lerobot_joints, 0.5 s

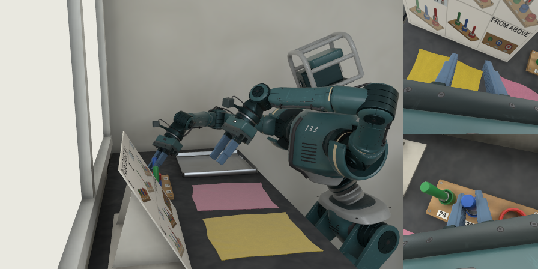R joints 93 50 -85 97 -108 60 32, 612 -195 937, 64 24 -73, 35 -94 0, 17. L joints 145 46 -122 111 -88 66 62, 513 204 1061, 64 0 -77, 0 -100 0, 46. Torso joints 263. Base. Camera 915 1256 1357, -31 -93 -20, -95 32 -1
{"right_j1.pos": 92.8, "right_j2.pos": 49.6, "right_j3.pos": -84.6, "right_j4.pos": 97.2, "right_j5.pos": -108.3, "right_j6.pos": 59.7, "right_j7.pos": 32.1, "right_grip.pos": 16, "left_j1.pos": 144.7, "left_j2.pos": 45.6, "left_j3.pos": -122.2, "left_j4.pos": 111.3, "left_j5.pos": -87.8, "left_j6.pos": 66.1, "left_j7.pos": 62.1, "left_grip.pos": 41, "t1.pos": 262.5, "forward.pos": 0.0, "left.pos": 0.0, "turn_left.pos": 0.0}

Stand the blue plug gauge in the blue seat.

{"right_j1.pos": 92.8, "right_j2.pos": 50.0, "right_j3.pos": -86.7, "right_j4.pos": 97.5, "right_j5.pos": -109.0, "right_j6.pos": 57.9, "right_j7.pos": 33.0, "right_grip.pos": 0, "left_j1.pos": 144.8, "left_j2.pos": 45.5, "left_j3.pos": -122.2, "left_j4.pos": 111.2, "left_j5.pos": -87.7, "left_j6.pos": 66.2, "left_j7.pos": 62.1, "left_grip.pos": 41, "t1.pos": 262.0, "forward.pos": 0.0, "left.pos": 0.0, "turn_left.pos": 0.0}
